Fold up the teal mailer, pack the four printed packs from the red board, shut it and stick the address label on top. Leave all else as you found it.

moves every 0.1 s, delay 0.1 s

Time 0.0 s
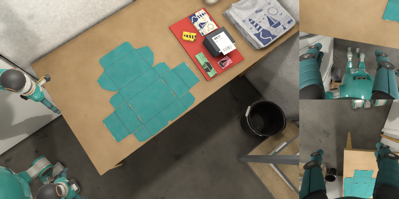C575 R423740218500600501431499572126t500425646i512574647m488574647e448704150 L392723305500600500569500428126t500575645i512426647m488426647e322691310

hold
R500498500 L500498500
R500494500e503501503 L500494500e502500502
R499489499e505499505 L499488499e503498503
R499484500e504494504 L499483499e503493502
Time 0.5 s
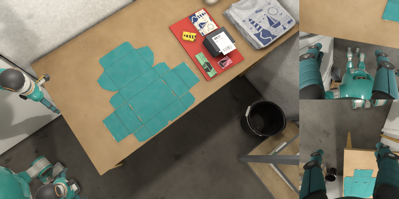C575 R423738218500600501431499572126t500425646i512574647m488574647e449704151 L392721305500600500569500428126t500575645i512426647m488426647e322691310

R500479500e502489505 L500479500e504489500
R500475500e502487505 L500476500e504486498
R500475500500500499500e501486505 L500475500501500500500e504484498
R500477500e500485504 L500476500e502483498
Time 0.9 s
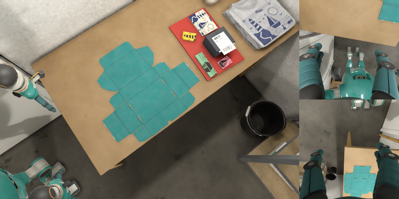C575 R423728218500600501431499572126t500425646i512574647m488574647e450699153 L391711305500600500569500428126t500575645i512426647m488426647e324687310

R500477500e500484502 L500477500e502482497
R500478500e500484502 L500478500e501482497
R500479500500500500500e499483502 L500479500e500481497
R500478500e499483501 L500478500e499479496
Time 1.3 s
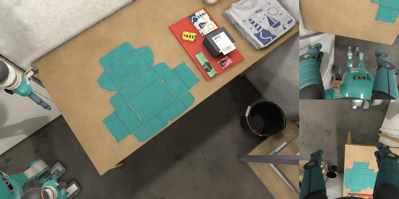C575 R423717218501600501431499572126t500425646i512574647m488574647e450690155 L391699305501600501569500428126t500575645i512426647m488426647e325676308

R500479500e499483500 L500479500e499480497
R500478500e499482501 L500477499500500499500e499478496
R500479500e498482500 L500478499e499479496
R499481500e498483500 L499481500e499481496
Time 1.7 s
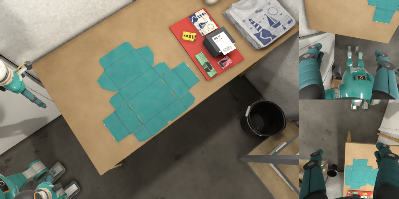C575 R423707218501600501431499572126t500425646i512574647m488574647e449682156 L391689305501600501569500428126t500575645i512426647m488426647e325667306

R500482500e499485500 L499482500e499482496
R500482500501500500500e499485500 L500482500e500482496
R500481500e498483499 L500481500e500481496
R500480499500500499500e497481499 L500480499e499479495
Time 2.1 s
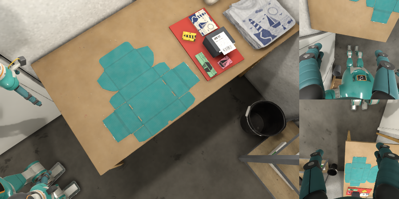C575 R422700218501600502431499572126t500425646i512574647m488574647e449677156 L391682305501600501569500428126t500575645i512426647m488426647e324661305

R499479499e496480499 L500479499e499478494
R499478500e496479499 L500478500e500477492
R501480501e495481499 L500480501e500479492
R501485501500500501500e495483498 L501486501e500482493
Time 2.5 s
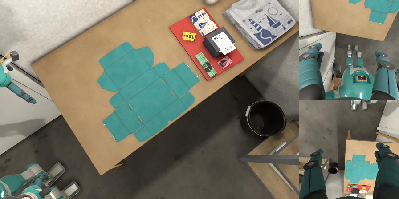C575 R422690217501600502431499572126t500425646i512574647m488574647e447668155 L391673305501600501569500428126t500575645i512426647m488426647e324651302

R501492501499500501500e496489498 L502493501500500501500e500487493
R501498501e498497502 L502499502499500501500e501493496
R502502501e501505503 L502505502e502500500
R501500501500500500500 Le501502501
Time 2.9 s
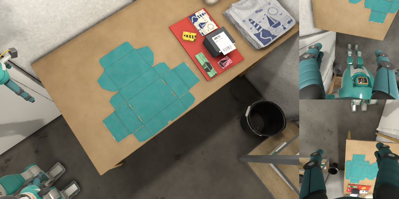C575 R423688218500600501431500572126t500425646i512574647m488574647e446664155 L392671305500600500569500428126t500575645i512426647m488426647e325646299

hold
hold
hold
hold
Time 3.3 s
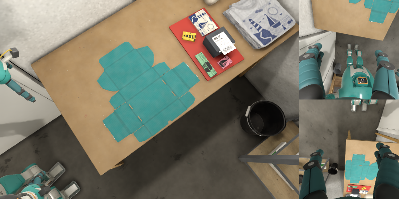C575 R423688218500600501431499572126t500425646i512574647m488574647e446665156 L392671305500600500569500427126t500575645i512426647m488426647e325646300

hold
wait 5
B500499501
B500498502
L500499500 B501496503
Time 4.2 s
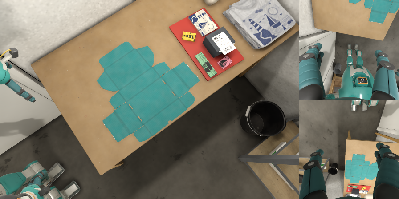C575 R423688218500600501431500572126t500425646i512574647m488574647e446665156 L392671305500600500569500428126t500575645i512426647m488426647e325646299

B501495503
B501494504
B502492505
B502491507
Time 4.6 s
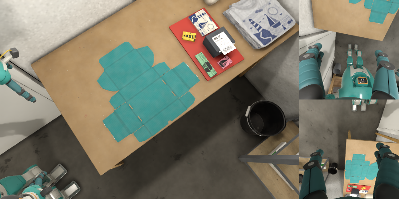C575 R424688218500600501430499571126t500425646i512574647m488574647e448665156 L392671305500600500570500428126t500575645i512426647m488426647e325646298

B502490508
B502489508
B503488509
B503487510
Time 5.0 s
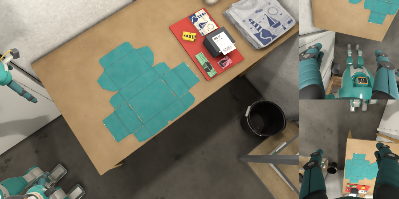C575 R427688218500600501428500570126t500425646i512574647m488574647e452665156 L393671304500600500571500430126t500575645i512426647m488426647e327646296

B503485511
B503484511
B504483512
B504481513
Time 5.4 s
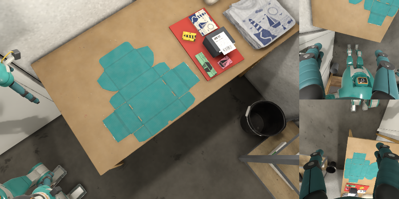C575 R432688218500600501426500567126t500425646i512574647m488574647e459665157 L395671303500600500574500432126t500575645i512426647m488426647e329646293

B504480514
B504479515
B505479516
B505478517
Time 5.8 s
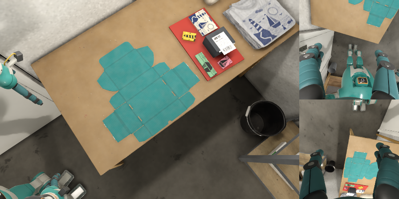C575 R438688218500600501423500564126t500425646i512574647m488574647e467665158 L397671301500600500576500435126t500575645i512426647m488426647e331646288

B505476518
B505475518
B506474519
B506473519
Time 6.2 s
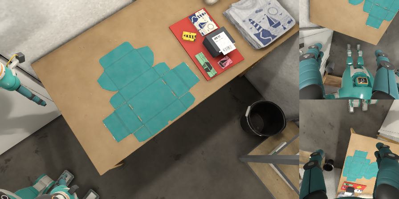C575 R445688218500600501420500560126t500425646i512574647m488574647e478665161 L400671299500600500580500440126t500575645i512426647m488426647e335646283

B506472520
B506472521
B507471522
B507469522
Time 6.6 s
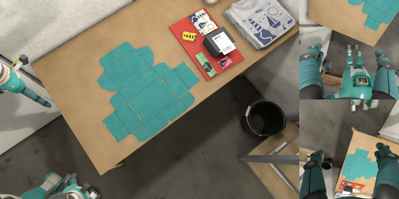C575 R453688219500600501417500555126t500425646i512574647m488574647e489665164 L403671297500600500583500445126t500575645i512426647m488426647e339646277

B507468523
B507468523
B507467524
B508467525
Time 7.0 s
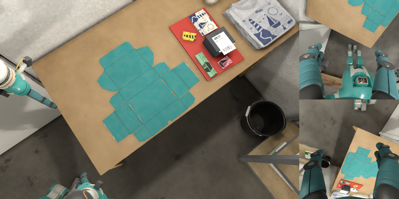C575 R463688221500600501413500549126t500425646i512574647m488574647e503665168 L407671296500600500587500451126t500575645i512426647m488426647e345646271

B508466525
B508465525
B508464526
B508464527
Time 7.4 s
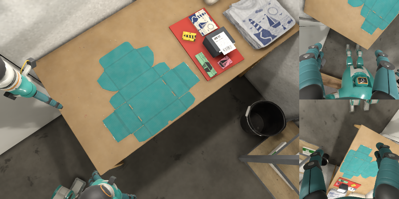C575 R472688224500600501409500542126t500425646i512574647m488574647e516665174 L412671294500600500590500457126t500575645i512426647m488426647e352646264

B508463527
B508463527
B509462528
B509462528
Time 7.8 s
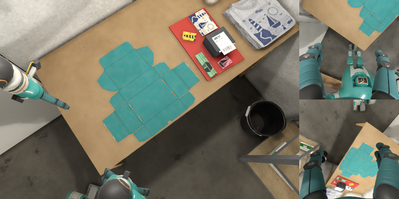C575 R483688227500600501406500535126t500425646i512574647m488574647e531665182 L417671292500600500594500465126t500575645i512426647m488426647e359646258

B509461528
B509461528
B509461529
B509460529
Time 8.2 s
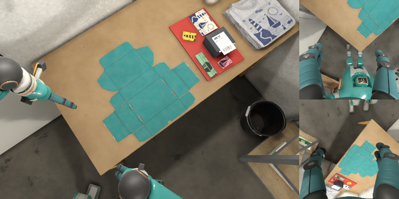C575 R494688232500600501404500526126t500425646i512574647m488574647e546665191 L422671291500600500596500473126t500575645i512426647m488426647e368646252

B509460530
B509460530
B509460529
B509459529
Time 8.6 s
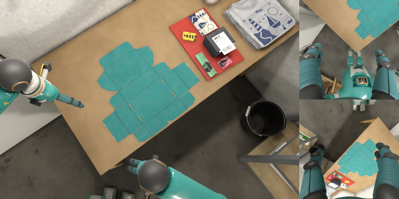C575 R504688238500600501402500517126t500425646i512574647m488574647e559665202 L427671290500600500598500482126t500575645i512426647m488426647e377646246

B510459530
B510459530
B509459530
B509459530
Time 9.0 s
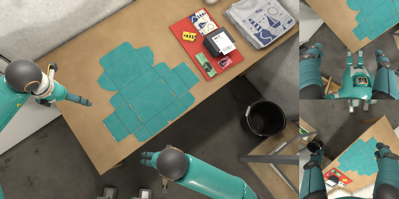C575 R515688246500600501400500508126t500425646i512574647m488574647e573665214 L433671290500600500600500491126t500575645i512426647m488426647e387646242

B509459530
B509460530
B509460530
B510460529
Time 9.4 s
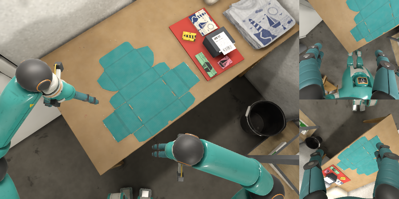C575 R524688253499600501400500499126t500425646i512574647m488574647e585665228 L439671291500600501600500500126t500575645i512426647m488426647e397646238

B510459529
B509460529
B509460529
B509461529
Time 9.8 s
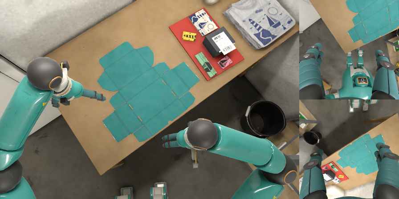C575 R533688262499600501400499490126t500425646i512574647m488574647e596665242 L445671292500600500600500509126t500575645i512426647m488426647e408646235

B509461529
B509461528
B508462528
B508463528
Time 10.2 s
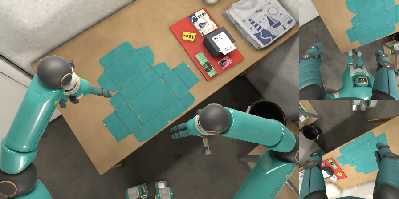C575 R540688272499600501402500481126t500425646i512574647m488574647e605665257 L450671293500600501598500518126t500575645i512426647m488426647e418646234

B508463527
B509463526
B508464526
B508464526
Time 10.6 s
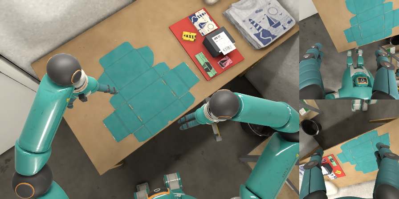C575 R547688281499600501404500473126t500425646i512574647m488574647e612665272 L455671294500600501596500526126t500575645i512426647m488426647e428646233

B508465526
B508466525
B507467524
B507467524
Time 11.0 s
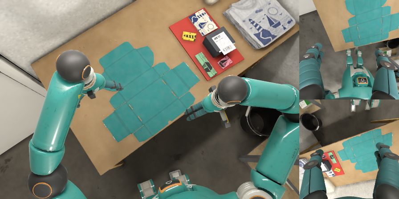C575 R552688290499600501406500466126t500425646i512574647m488574647e618665286 L460671297500600501594500534126t500575645i512426647m488426647e438646233

B507468524
B507469523
B507470522
B507471521
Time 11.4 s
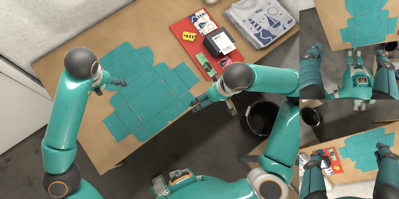C575 R556688299499600501409499459126t500425646i512574647m488574647e622665300 L464671299500600501591500541126t500575645i512426647m488426647e447646234

B506472520
B506472520
B506473520
B506474519
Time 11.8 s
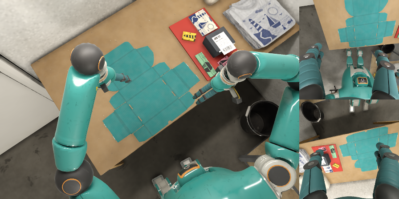C575 R559688307499600501412500453126t500425646i512574647m488574647e626665312 L467671301500600500589500546126t500575645i512426647m488426647e454646235

B505476518
B505477517
B505477516
B504478516
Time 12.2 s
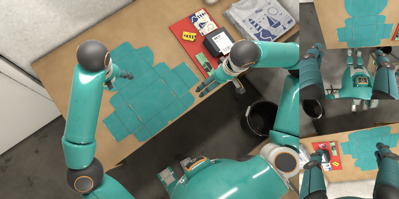C575 R562688314499600500414500448126t500425646i512574647m488574647e627665323 L470671303500600500586500551126t500575645i512426647m488426647e461646236

B504480515
B504481514
B504482513
B504483512
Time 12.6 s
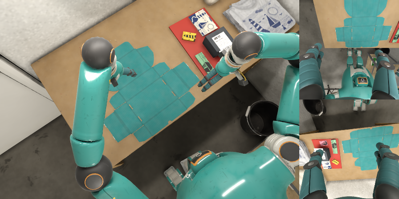C575 R564688320499600500417499445126t500425646i512574647m488574647e629665332 L472671305500600500583500555126t500575645i512426647m488426647e466646238

B504484511
B503485511
B502487510
B502488509
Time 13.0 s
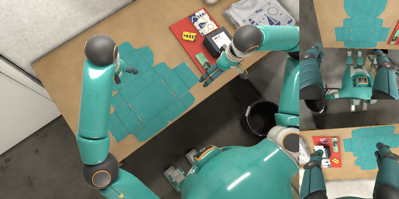C575 R565688325499600500419499442126t500425646i512574647m488574647e629665339 L474671306500600500581500558126t500575645i512426647m488426647e470646239

B502489508
B502490507
B502492506
B502493505
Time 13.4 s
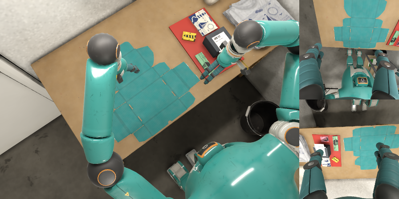C575 R565688328499600500420499440126t500425646i512574647m488574647e630665344 L475671307500600500580500560126t500575645i512426647m488426647e473646240

B501494504
B501496503
B501497503
hold
